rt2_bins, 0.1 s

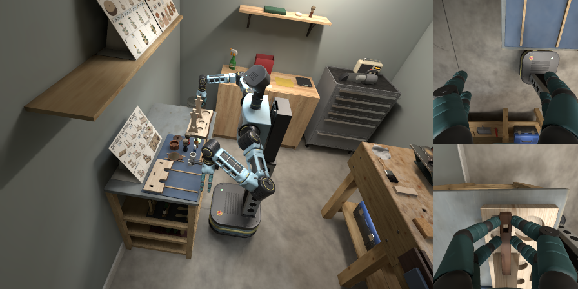R 435 -471 82, 1 5 -100, -100 1 -1, 11, tips 18 -14 130, 19 14 130, -19 14 130, -19 -14 130. L 263 420 218, 0 0 -100, 0 -100 0, 112, tips 19 66 131, 19 -66 131, -19 -66 131, -19 66 131. Base. Camera 229 1178 1155, 1 -74 -67, -99 -11 11

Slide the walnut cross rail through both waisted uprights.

0 129 138 128 128 128 128 255 128 128 128 128 128 128 128 128 128 128 128 128 128 128 128 128 128 128 0 128 128 128 128 128 128 128 128 128 128 128 128 128 128 128
